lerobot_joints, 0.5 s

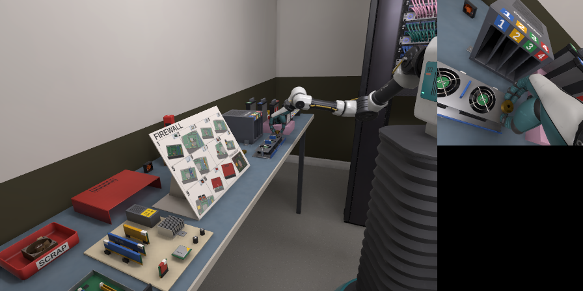R joints 11 47 92 29 -69 30, 482 -537 54, 0 -1 -100, 89 -46 0, 29, tips 15 25 124, 24 69 125, 6 68 125, -10 40 65, -21 39 59. Torso joints 395. Base. Camera 563 854 479, 17 -92 -34, -99 -16 -6
{"j1.pos": 11.2, "j2.pos": 47.0, "j3.pos": 92.0, "j4.pos": 28.7, "j5.pos": -69.4, "j6.pos": 29.8, "grip.pos": 30, "thumb_x.pos": 15.3, "thumb_y.pos": 24.8, "thumb_z.pos": 124.1, "index_x.pos": 23.8, "index_y.pos": 68.7, "index_z.pos": 125.1, "middle_x.pos": 5.9, "middle_y.pos": 68.4, "middle_z.pos": 125.4, "ring_x.pos": -10.0, "ring_y.pos": 40.2, "ring_z.pos": 65.3, "little_x.pos": -21.0, "little_y.pos": 39.1, "little_z.pos": 59.3, "t1.pos": 395.1, "forward.pos": 0.0, "left.pos": 0.0, "turn_left.pos": 0.0}

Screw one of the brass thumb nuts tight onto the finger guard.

{"j1.pos": 16.0, "j2.pos": 55.0, "j3.pos": 81.2, "j4.pos": 67.6, "j5.pos": -65.5, "j6.pos": -24.1, "grip.pos": 21, "thumb_x.pos": 15.4, "thumb_y.pos": 29.8, "thumb_z.pos": 124.1, "index_x.pos": 23.9, "index_y.pos": 64.8, "index_z.pos": 125.3, "middle_x.pos": 5.9, "middle_y.pos": 63.0, "middle_z.pos": 124.6, "ring_x.pos": -10.1, "ring_y.pos": 40.3, "ring_z.pos": 65.9, "little_x.pos": -20.6, "little_y.pos": 39.2, "little_z.pos": 59.6, "t1.pos": 395.1, "forward.pos": -0.1, "left.pos": 0.0, "turn_left.pos": 0.0}
